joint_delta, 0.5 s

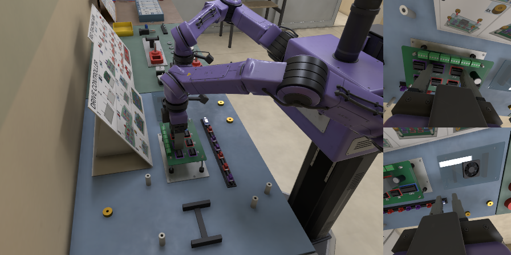R joints 130 66 58 117 -41 -106 85, 441 -280 132, 1 0 -100, -10 -99 0, 25. L joints 121 -16 46 62 -11 -80 70, 518 -101 80, 0 0 -100, -10 -99 0, 69. Torso joints 656. Base. Camera 707 562 696, -26 -72 -64, -95 32 3

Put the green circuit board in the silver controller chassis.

R499501500501498501500500 L436501502500426545508490 T501 B500500500
